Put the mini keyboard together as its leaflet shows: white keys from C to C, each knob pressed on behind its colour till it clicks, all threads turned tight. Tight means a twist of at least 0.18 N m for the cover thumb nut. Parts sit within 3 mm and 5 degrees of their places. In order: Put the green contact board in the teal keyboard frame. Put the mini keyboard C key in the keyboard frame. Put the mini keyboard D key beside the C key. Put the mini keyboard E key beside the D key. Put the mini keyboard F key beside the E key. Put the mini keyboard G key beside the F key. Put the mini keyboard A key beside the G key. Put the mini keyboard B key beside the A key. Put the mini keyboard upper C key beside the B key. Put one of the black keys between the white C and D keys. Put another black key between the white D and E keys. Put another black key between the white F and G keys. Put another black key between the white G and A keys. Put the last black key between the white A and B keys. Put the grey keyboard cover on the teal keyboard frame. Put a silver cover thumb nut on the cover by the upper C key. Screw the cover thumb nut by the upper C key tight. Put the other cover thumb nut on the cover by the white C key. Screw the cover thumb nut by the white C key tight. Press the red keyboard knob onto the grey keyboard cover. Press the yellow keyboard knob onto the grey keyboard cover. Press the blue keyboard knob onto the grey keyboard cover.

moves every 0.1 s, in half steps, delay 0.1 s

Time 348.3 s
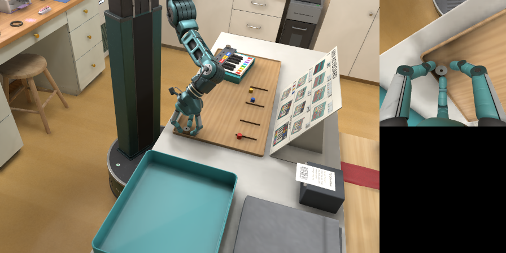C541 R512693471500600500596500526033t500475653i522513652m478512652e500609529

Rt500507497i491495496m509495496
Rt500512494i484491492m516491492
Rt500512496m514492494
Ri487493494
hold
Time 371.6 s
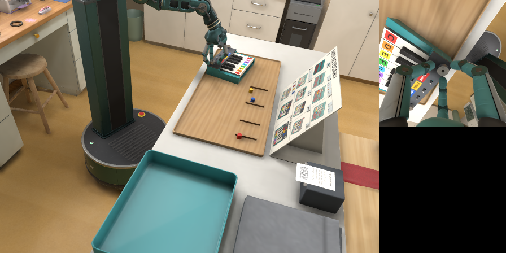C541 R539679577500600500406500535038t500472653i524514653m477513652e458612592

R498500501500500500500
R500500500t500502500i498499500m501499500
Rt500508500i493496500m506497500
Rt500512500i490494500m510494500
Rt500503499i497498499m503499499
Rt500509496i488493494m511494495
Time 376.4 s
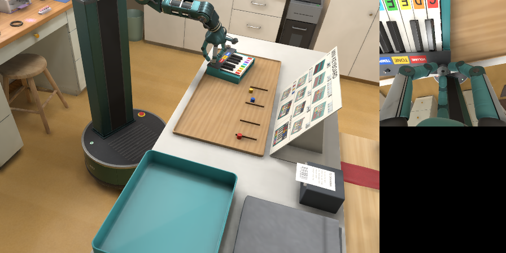C541 R539679577500600500413500451031t500476652i521512652m479512651e461611588

hold
R500500500500480500500
R499502498500436500500t500499500
R499502498498402501500
R502500499501392502500
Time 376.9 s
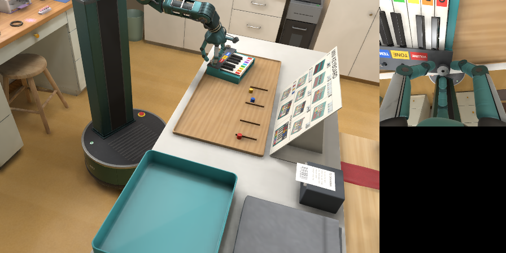C541 R539679577500600499426500433038t500473652i523514652m477514652e464611587

R503498500501392502500
R501498502501392502500
R500500500500390503500
R500500500498390501500
R500498500498390501500
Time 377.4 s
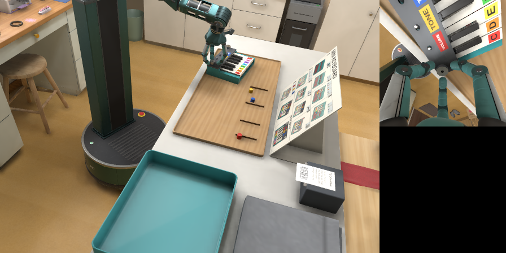C541 R539679576501600499530499405038t500472652i524514652m477514652e486600580

R501498502500390503500
R501498502500392503500
R498498501498392501500
R498500501498392501500
R501500502498390501500
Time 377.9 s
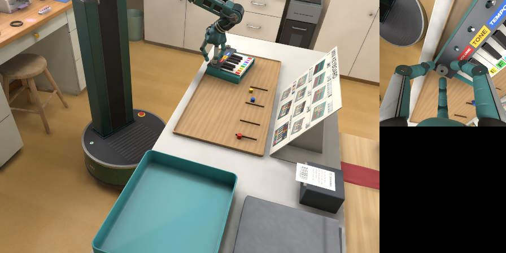C541 R539679576501600500597499478038t500472652i524514652m477514652e498592585

R501500502500390500500
R498500501500392500500
R498500501498392501500
R498500501497390500500
R500500500499390498500
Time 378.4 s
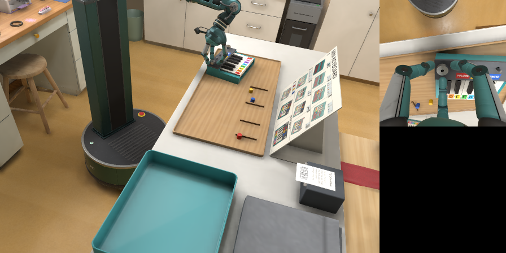C541 R539679577500600500576500565038t500472652i524514652m477514652e491599592

R498500501499392498500
R498500501499392498500
R498502501500390500500
R500502500500390500500
R500500500500392497500
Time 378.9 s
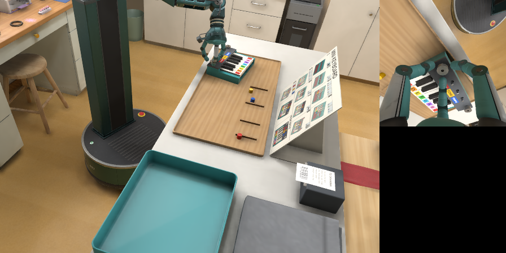C541 R539679577499600500472500596038t500472652i524514652m477514652e468610594

R500500500500396497500
R498500501502404499500
R499500498502414499500
R500500497500446497500
hold
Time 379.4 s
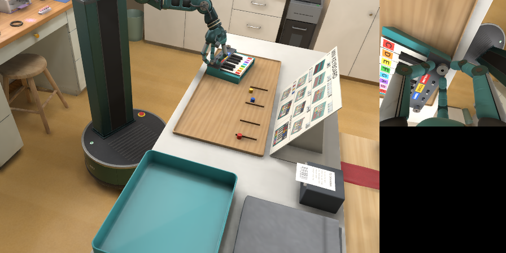C541 R539679577500600500408500538038t500472652i524514652m477514652e458612592

hold
R500500500500500500500
hold
Rt500501500i499499500m501499500
Rt500507500i494497500m506497500
Rt500511500i491495500m509495500
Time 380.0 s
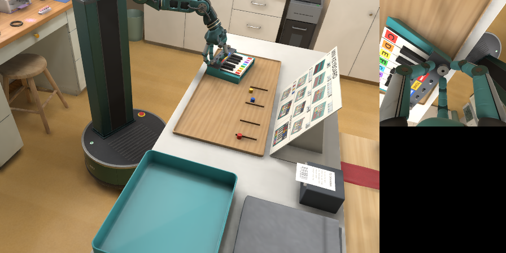C541 R539679577500600500406500535037t500473652i523513652m477513652e458612592

Rt500504500i497498500m503498500
Rt500508497i489494495m511494495
Rt500515492i480488488m520488488
R500500500500504500500t500522488i473484481m527484481
R498500501500534500500i474485482m526485482
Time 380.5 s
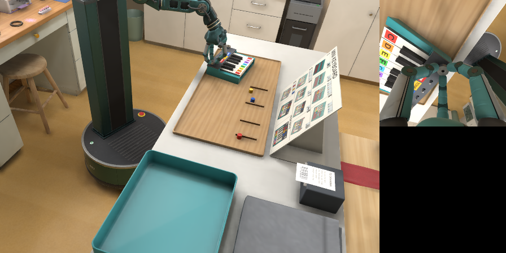C541 R539679577500600500407500536020t500482651i516509651m484509651e458612592

R500500500500568500500t500519489i475485483
R498502501501588502500t500518490i477486485m524486484
R500506500501600502500i477487485
R500508500500608500500
R501508502500610500500
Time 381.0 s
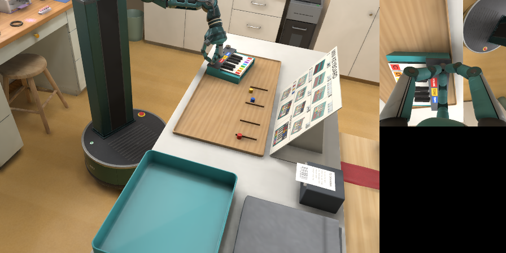C541 R539678577501600500464500593012t500488648i513508650m487507649e467610594

R501508502501610502500
R501508502501610502500
R501508502501610502500
R501508502501610502500
R501508502501610502500
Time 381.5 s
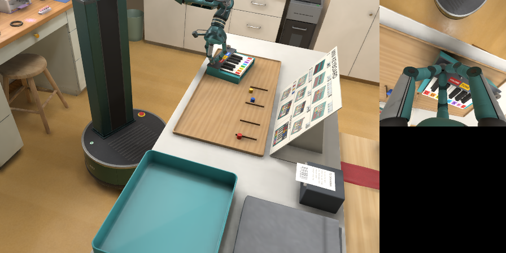C541 R539678576501600500562500579012t500488648i513508650m487507650e487601593

R501508502501610502500
R501508502503610500500
R501508502503610500500
R501508502503610500500
R501508502502610499500
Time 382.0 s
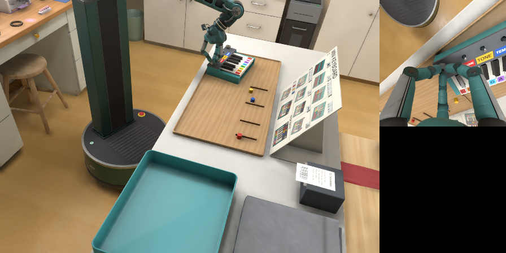C541 R539678576500600499599500487012t500488648i513508650m487507650e498592585

R503508500502612499500
R503508500502612499500
R503508500502610499500
R503508500502610499500
R502508499502610499500
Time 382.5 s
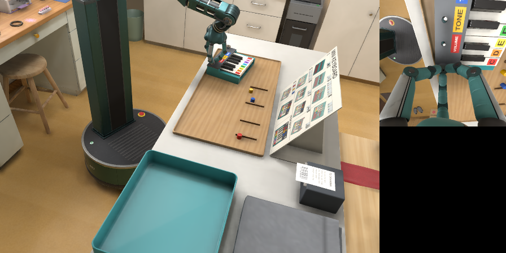C541 R539678577500600499539499408012t500488649i513508650m487507650e487600580

R502506499502610499500
R502506499500612497500
R502506499500612497500
R502506499500610497500
R502506499500610497500
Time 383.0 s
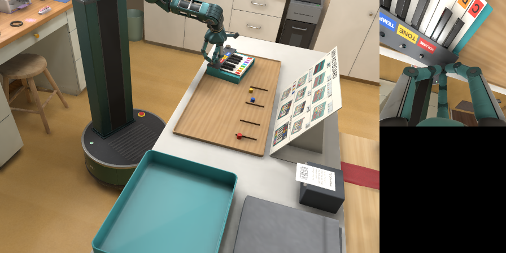C541 R539678577499600499440499420012t500488649i513508650m487507650e468609585

R502506499500590497500
R502506499500546497500
hold
hold
hold
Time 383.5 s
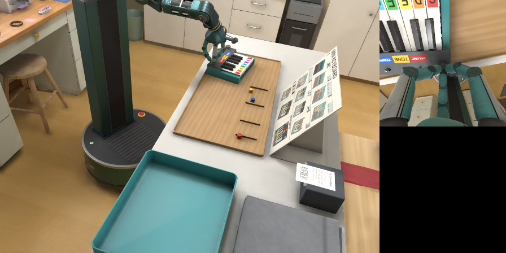C541 R539678577500600500413500451012t500488649i513508650m487507650e462611588

Rt500508496i484491490m516491490
Rt500496501i498499498m502499498
Rt500486503i509505502m491505502
Rt500484504i512507503m488507503
Rt500482505i513507504m487508504
R501502502t500493502i506503502m493504502
Rt500499500i501501500m498501500
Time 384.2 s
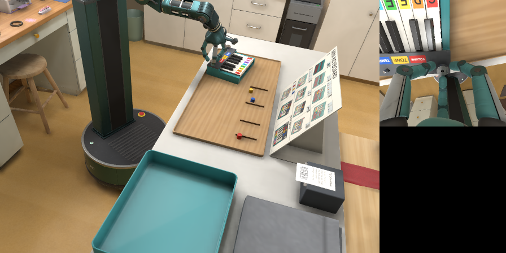C541 R539679576500600500413500451041t500471653i524514653m476514653e461611588

R498498501500496500500t500502500m501500500
R499500498500458500500
R500502497500416500500t500501500
R502500499500396500500
R503500500501392502500
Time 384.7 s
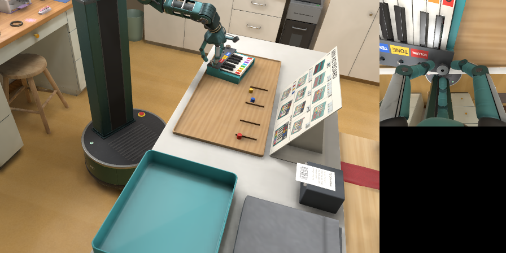C541 R539679576501600499441500419040t500472653i524514652m476514653e469609585

R503500500500390503500
R500498500500390503500
R498498501501390502500
R498500501501390502500
R500500500498392501500
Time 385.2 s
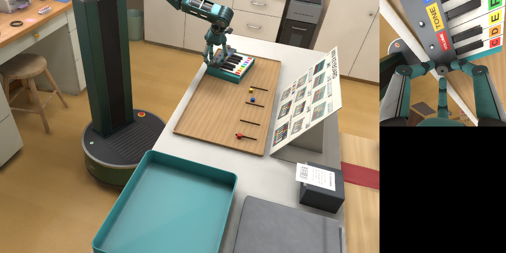C541 R539679577501600500540500408040t500472653i524514652m476514653e488599580

R501498502498392501500
R501498502498390501500
R501500502498390501500
R498500501498392501500
R500500500498392501500
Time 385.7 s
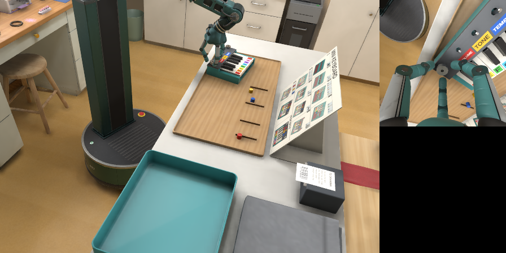C541 R539679577501600500598499478040t500472653i524514652m476514653e498592584

R498500501498390501500
R501500502500390500500
R498500501500392500500
R498500501499392498500
R498500501499390498500
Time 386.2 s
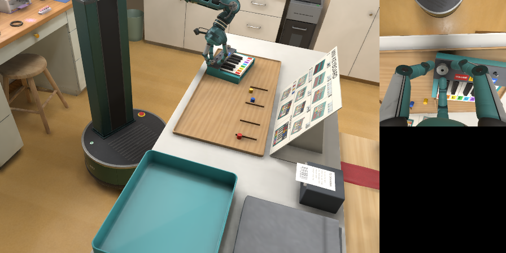C541 R539679577500600501561500579040t500472653i524514652m476514653e485602593

R498500501499390498500
R500502500499392498500
R500502500499392498500
R498500501499390498500
R498500501502392499500
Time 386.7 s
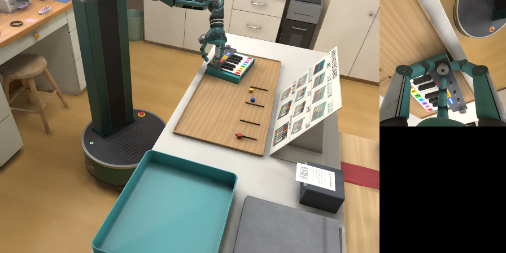C541 R539679577499600500462500592040t500472653i524514652m476514653e466611594

R499500498502400499500
R500500500500408497500
R500500500500428497500
R502500499500464497500
hold
